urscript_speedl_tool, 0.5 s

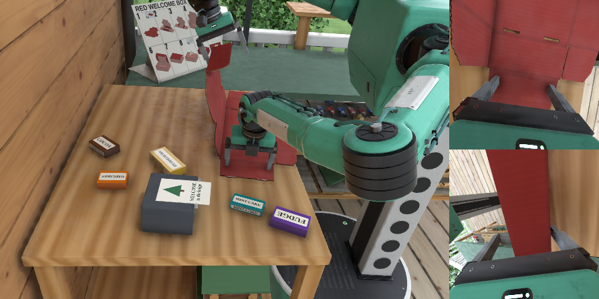R 41 387 1104, 45 89 -3, -89 45 3, 110. L 115 588 829, 1 97 25, 100 0 -5, 106. Base. Camera 605, 5 55 83, 100 -8 0

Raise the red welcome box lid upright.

speedl(in_tool([0.002, -0.034, -0.096, -0.58, 0.00, 0.00]), a=5) # right
rq_move(26) # right
speedl(in_tool([0.164, -0.041, -0.014, 0.00, 0.01, -0.01]), a=5) # left
rq_move(107) # left
set_base([0.000, 0.000, -0.002])
